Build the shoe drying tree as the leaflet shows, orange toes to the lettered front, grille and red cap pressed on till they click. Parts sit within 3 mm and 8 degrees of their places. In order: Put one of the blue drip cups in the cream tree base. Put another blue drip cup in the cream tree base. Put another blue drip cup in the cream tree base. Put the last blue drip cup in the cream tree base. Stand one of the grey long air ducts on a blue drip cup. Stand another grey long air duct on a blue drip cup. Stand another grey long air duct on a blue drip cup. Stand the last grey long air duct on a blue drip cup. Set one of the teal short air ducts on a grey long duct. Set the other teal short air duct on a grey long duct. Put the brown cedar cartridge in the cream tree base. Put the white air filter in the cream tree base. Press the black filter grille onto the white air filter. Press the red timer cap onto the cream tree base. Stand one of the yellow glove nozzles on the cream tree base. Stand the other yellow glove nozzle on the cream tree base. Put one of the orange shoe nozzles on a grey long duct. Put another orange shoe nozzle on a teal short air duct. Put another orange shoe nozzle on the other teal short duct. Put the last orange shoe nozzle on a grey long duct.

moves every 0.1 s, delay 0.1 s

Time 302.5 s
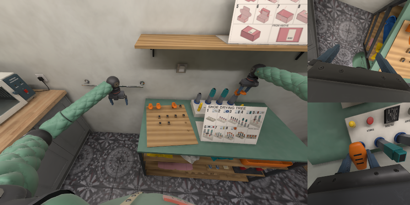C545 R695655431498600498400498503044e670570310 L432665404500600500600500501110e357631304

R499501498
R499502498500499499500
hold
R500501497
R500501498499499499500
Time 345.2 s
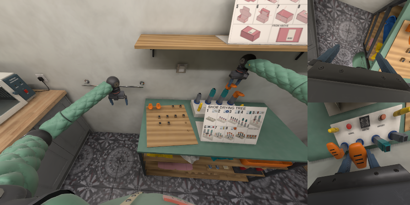C545 R666638432499600498400499505044e673575305 L431665404500600500600500501110e356631303

R498503499498500501500
R499503499
R500503498
R500503498
R499503499
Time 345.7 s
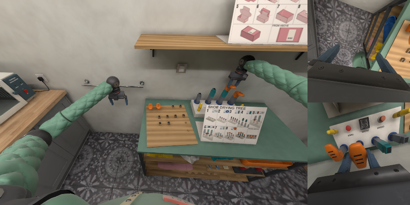C545 R666641432498600496400498505044e672576306 L431665404500600500600500501110e356631303

R498503499
R498503499
R499504499
R499504499
R499503498
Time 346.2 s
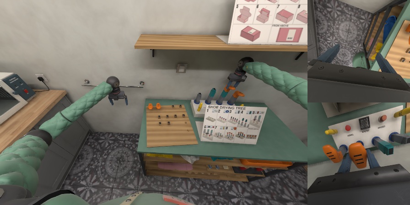C545 R666644432498600496400498505044e671578307 L431665404500600500600500501110e357631303

hold
hold
hold
R499498499500500500517
hold
hold
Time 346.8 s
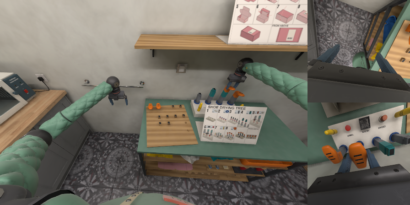C545 R666645432498600496400498505048e671578307 L431665404500600500600500501110e357631303

hold
hold
hold
hold
hold
